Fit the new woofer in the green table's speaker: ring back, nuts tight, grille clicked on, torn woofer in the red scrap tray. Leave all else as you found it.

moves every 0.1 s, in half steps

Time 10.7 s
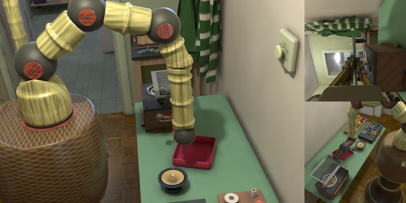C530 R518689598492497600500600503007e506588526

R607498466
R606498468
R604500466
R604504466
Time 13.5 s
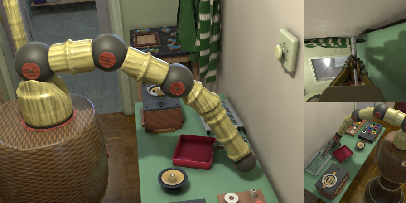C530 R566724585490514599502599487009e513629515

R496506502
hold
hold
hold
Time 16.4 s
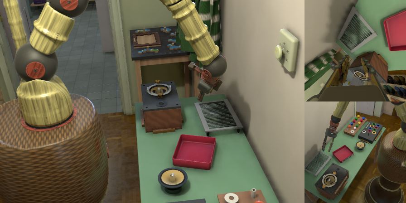C530 R544684593495576564439549437042e493545532

R437492544476520510500
R448496535476524510500
R454498529474528509500
R453500531473528508500
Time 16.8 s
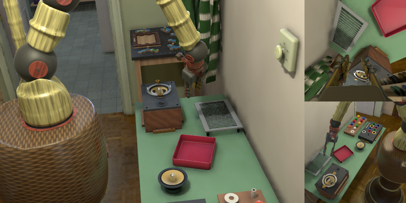C530 R534684600500586551426534442042e483536542

R448498535474528507500
R442502536474528507500
R438502538473528508500
R437504540473526508500
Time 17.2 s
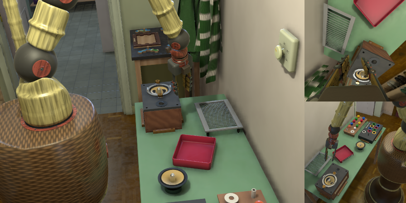C530 R522685608503594533414520453042e475530553

R440504539474526509500
R441504538476526508500
R442502536476526508500
R439502536476526508500
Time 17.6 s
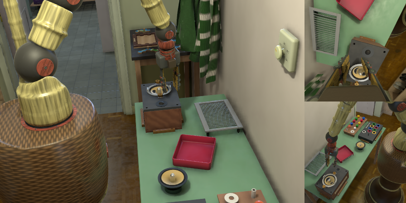C530 R510686616503599516406508466042e468528566

R443502534478526507500
R448502530479524506500
R460502524482518505500
R473498515488512504500
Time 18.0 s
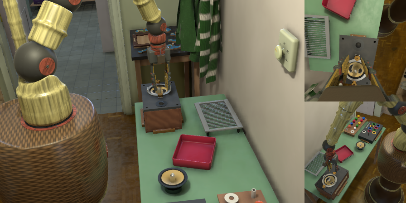C530 R501687622501600501402501479042e463530575

R484498506493508503500
hold
hold
hold
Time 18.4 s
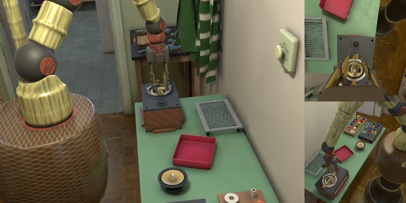C530 R500687623500600500402500482042e462531577

hold
R497506498503516499492
R497516498503532499500
R496530495500540500500
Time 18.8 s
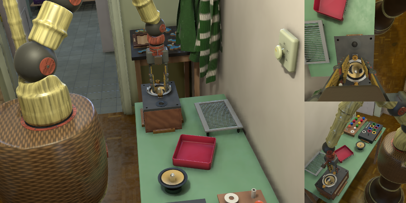C530 R500690623500600501400500495042e462532577

R498534496500540500500
R497534498500532500500
R498522499501528498500
R497510498500544500464
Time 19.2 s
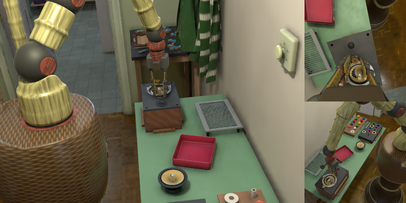C530 R500696623500600500402500518033e464537580

R496502495500564500500
R498498496500550500500
R498496496500522500500
hold
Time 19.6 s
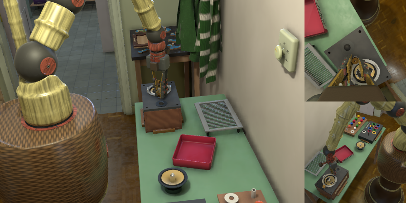C530 R500697623500600500411500545022e465537580

hold
R495496497500454500500
R495496497500408500500
R495496497500380500500
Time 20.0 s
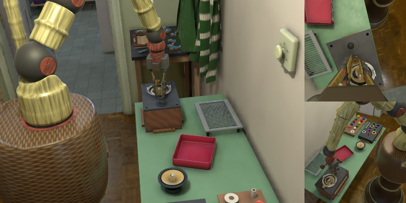C530 R500697623500600500400500508021e465537580

R497496498500376500500
R497496498500376500500
R497496498500376500500
R497496498500378500500
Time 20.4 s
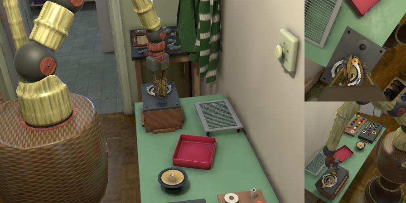C530 R500697623500600500427500431021e464537580

R497496498500378500500
R497496498500378500500
R497496498500378500500
R497496498500376500500
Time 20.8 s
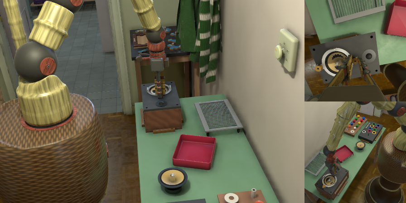C530 R500697623500600500501500400021e464537580

R497496498500376500500
R497496498500378500500
R498496499500378500500
R498496499500378500500
